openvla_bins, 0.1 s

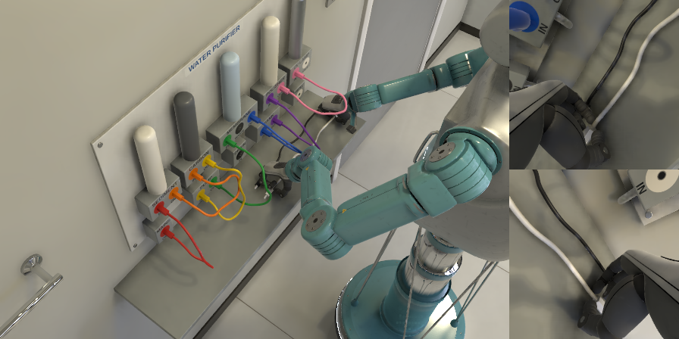R 251 -160 1810, 15 40 91, -80 -49 35, 5, tips 18 32 106, 18 61 107, 6 44 74. L 50 63 1648, -17 73 67, 77 52 -37, 5, tips 17 -32 107, 18 -62 108, 6 -44 74. Base. Camera 2273, 0 -58 -81

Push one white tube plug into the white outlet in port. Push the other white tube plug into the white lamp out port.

128 128 128 128 128 128 0 128 128 128 128 128 128 128 128 128 128 128 128 127 127 129 0 128 128 128 128 128 128 128 128 128 128 128 128
